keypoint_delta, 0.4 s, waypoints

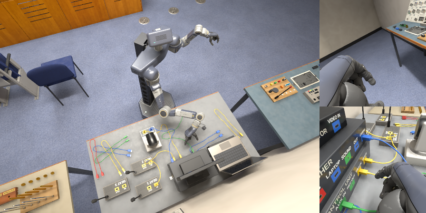R 266 1360 312, 21 80 -56, -93 0 -36, 69, tips 15 -10 123, 15 105 124, 6 43 74, -10 40 66, -22 39 60. L 539 1160 1231, 43 88 -19, -87 34 -36, 19, tips 15 -23 124, 15 -71 126, 6 -44 74, -10 -40 66, -21 -39 60. Base. Camera 1477, 0 90 43, 100 0 0

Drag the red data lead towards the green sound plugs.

R490491504496499504520499503t500510501i499488500m500500500r500500500l500500500 L500500500504498501496502498t501499500i500501500m500500500r500499500l500500499 B500500500
